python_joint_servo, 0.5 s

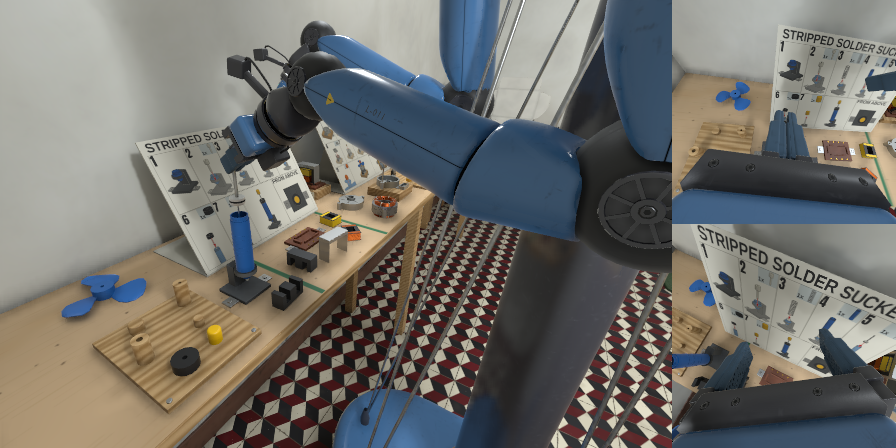R joints 25 -16 131 12 -82 150, 423 -327 269, 58 -4 -82, 8 -99 11, 94. L joints -45 -14 118 -12 -49 -167, 419 -78 263, 68 -47 -56, -57 -82 0, 5. Torso joints 845. Base. Camera 234 444 413, 2 -90 -44, -100 -3 2
right.servo_j([0.441, -0.284, 2.292, 0.210, -1.428, 2.622])
right.gripper.move(0.094)
left.servo_j([-0.790, -0.244, 2.054, -0.202, -0.849, -2.907])
left.gripper.move(0.005)
torso.move(0.845)
base.move(0.000, 0.000, 0.000)

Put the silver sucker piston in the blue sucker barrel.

left.servo_j([-0.788, -0.252, 1.981, -0.218, -0.770, -2.885])
left.gripper.move(0.000)
